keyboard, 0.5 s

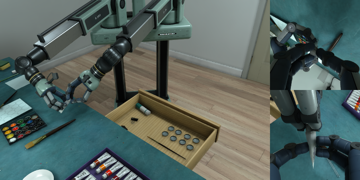R -322 556 731, 67 65 -36, -11 -39 -91, 8, tips 0 -18 129, 12 8 130, -12 7 130. L -291 524 746, -74 64 -20, 61 52 -60, 1, tips 0 10 145, 12 -8 147, -12 -8 146. Camera 734, -3 55 83, 100 5 0

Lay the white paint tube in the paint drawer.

R> x8 L> a2 r1 s1 k24 e21 l7 x1
